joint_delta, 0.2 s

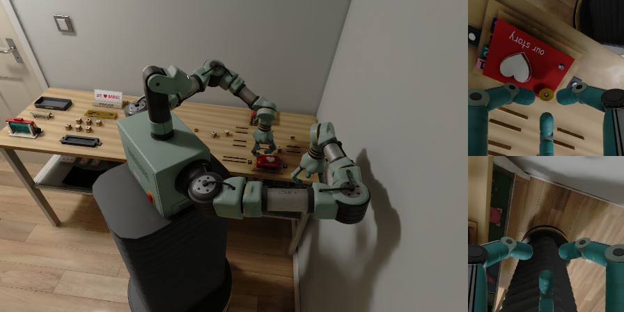R joints 103 50 -101 109 -115 105 -7, 470 -255 166, 0 0 -100, -84 -54 0, 36, tips 0 -26 133, 23 13 133, -22 13 133. L joints 99 15 -117 88 -101 77 -121, 522 54 56, 0 -1 -100, -98 -21 1, 30, tips 0 23 133, 20 -12 133, -20 -11 133. Torso joints 336. Base. Camera -231 -637 990, 47 55 -69, 79 -61 5

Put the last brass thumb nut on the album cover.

R500500500500500500500499t500500500i500500500m501500500 L501500501500501502509501t500500500i499500500m500500500 B500500500
